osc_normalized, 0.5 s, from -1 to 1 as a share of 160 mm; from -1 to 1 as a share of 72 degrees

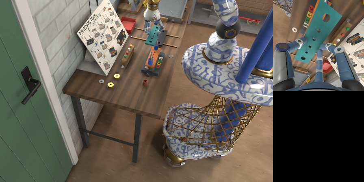R 446 -78 959, -2 2 -100, 100 -3 -2, 31, tips 0 -46 146, 9 9 145, -8 9 144. Base. Camera 231 1048 1745, 15 -64 -75, -96 -29 5

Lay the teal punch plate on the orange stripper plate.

[-0.095, 0.227, -0.106, 0.003, 0.001, 0.027, 0.76, 0.000, 0.000, 0.000, 0.000, 0.000, 0.000, 0.000, 0.000, 0.000, 0.000, 0.000, 0.000]
